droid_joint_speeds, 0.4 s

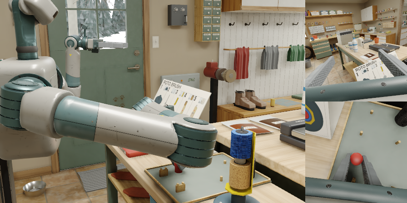R joints 80 29 -93 132 -133 87 85, 540 -42 37, 49 16 -86, 32 -95 0, 32. L joints 14 56 66 130 -87 87 8, 418 523 440, 96 -28 -7, -28 -96 2, 128. Torso joints 617. Base. Camera 237 -1045 511, 20 95 -22, 98 -21 -1

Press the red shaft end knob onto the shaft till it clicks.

[0.04, 0.00, 0.02, 0.02, 0.05, 0.01, 0.01, 0.83, 0.00, 0.00, 0.00, 0.00, 0.00, 0.00, 0.00, 0.00, 0.001, 0.000, 0.000, 0.000]
